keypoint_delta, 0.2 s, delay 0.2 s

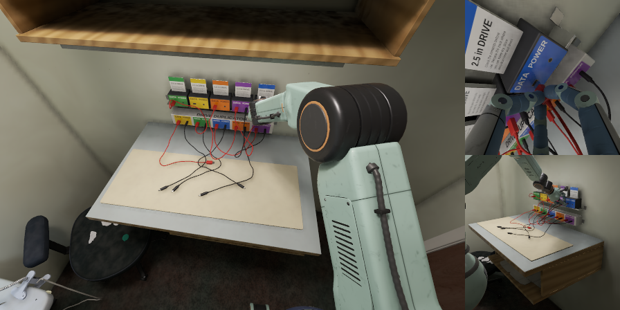R 113 527 685, 8 62 78, -6 79 -61, 5, tips 0 -5 143, 13 3 145, -13 3 145. Base. Head 8 50. Camera 1554, 0 77 64, 100 0 0

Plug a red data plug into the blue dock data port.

R501500505t500497501i474498486m524497486 B500500500
